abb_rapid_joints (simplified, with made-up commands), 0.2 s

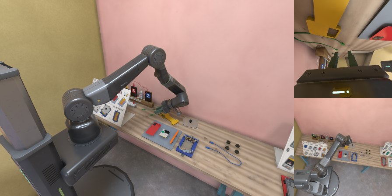R joints 27 74 57 39 86 35, 559 -148 60, -13 77 -63, -98 -20 -5, 30. Torso joints 439. Base. Camera -230 -555 711, 72 45 -52, 54 -84 2
MoveAbsJ [26.5,74.0,56.8,39.3,86.3,34.5], v10, fine, tool0;
g_MoveTo 30.3;
Set_torso [439.4];
Set_base [0.0,0.0,0.0];

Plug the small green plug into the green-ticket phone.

MoveAbsJ [27.8,75.6,55.9,41.9,87.6,37.3], v60, fine, tool0;
Set_base [0.0,0.1,0.0];
